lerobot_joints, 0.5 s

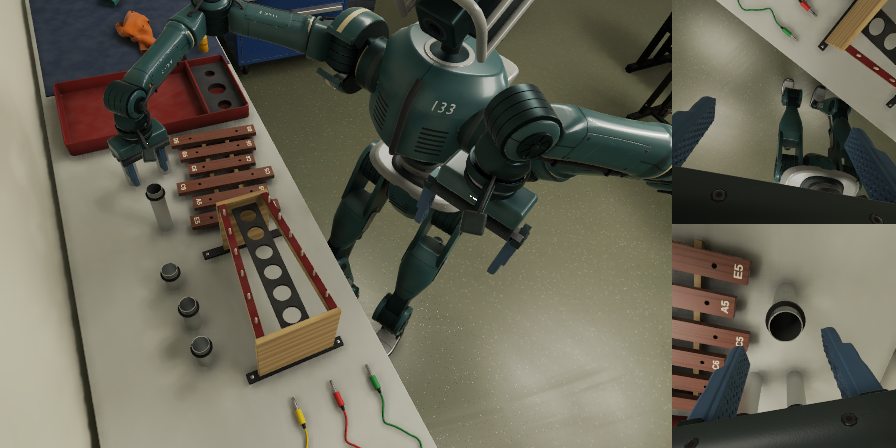R joints 103 61 -111 82 -83 82 -67, 498 -416 211, 0 -1 -100, 100 -7 0, 62. L joints 152 42 -122 89 -47 105 -140, 401 248 523, 0 0 -100, 0 -100 0, 110. Torso joints 436. Base. Camera 820 317 1029, -50 -32 -80, -65 76 10
{"right_j1.pos": 103.1, "right_j2.pos": 61.5, "right_j3.pos": -111.2, "right_j4.pos": 82.3, "right_j5.pos": -83.0, "right_j6.pos": 81.7, "right_j7.pos": -66.7, "right_grip.pos": 56, "left_j1.pos": 152.0, "left_j2.pos": 41.7, "left_j3.pos": -122.0, "left_j4.pos": 89.2, "left_j5.pos": -47.2, "left_j6.pos": 105.0, "left_j7.pos": -139.8, "left_grip.pos": 100, "t1.pos": 435.6, "forward.pos": 0.0, "left.pos": 0.0, "turn_left.pos": 0.0}

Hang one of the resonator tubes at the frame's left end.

{"right_j1.pos": 101.1, "right_j2.pos": 62.0, "right_j3.pos": -111.2, "right_j4.pos": 82.1, "right_j5.pos": -83.3, "right_j6.pos": 79.5, "right_j7.pos": -71.4, "right_grip.pos": 56, "left_j1.pos": 152.0, "left_j2.pos": 41.7, "left_j3.pos": -122.0, "left_j4.pos": 89.2, "left_j5.pos": -47.3, "left_j6.pos": 105.0, "left_j7.pos": -139.8, "left_grip.pos": 100, "t1.pos": 435.6, "forward.pos": 0.0, "left.pos": 0.0, "turn_left.pos": 0.0}
